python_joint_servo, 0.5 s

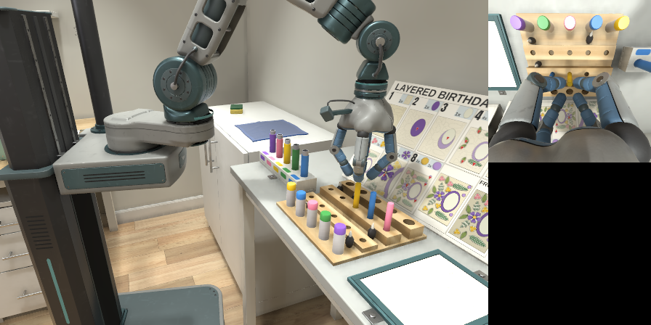R joints 28 -8 23 105 0 52 -79, 567 -208 120, 0 0 -100, 52 86 0, 26, tips 0 -23 158, 22 0 158, 0 23 158, -23 0 158. Torso joints 593. Base. Camera 255 -813 406, 9 92 -38, 99 -11 -3
arm.servo_j([0.491, -0.145, 0.407, 1.833, -0.001, 0.905, -1.373])
arm.gripper.move(0.026)
arm.move_thumb(0.000, -0.023, 0.158)
arm.move_index(0.022, 0.000, 0.158)
arm.move_middle(0.000, 0.023, 0.158)
arm.move_ring(-0.023, 0.000, 0.158)
torso.move(0.593)
base.move(0.000, 0.000, 0.000)

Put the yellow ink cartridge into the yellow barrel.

arm.servo_j([0.491, -0.146, 0.419, 1.848, 0.001, 0.877, -1.373])
arm.gripper.move(0.024)
arm.move_thumb(0.000, -0.020, 0.158)
arm.move_index(0.020, 0.000, 0.158)
arm.move_middle(0.000, 0.020, 0.158)
arm.move_ring(-0.020, 0.000, 0.158)
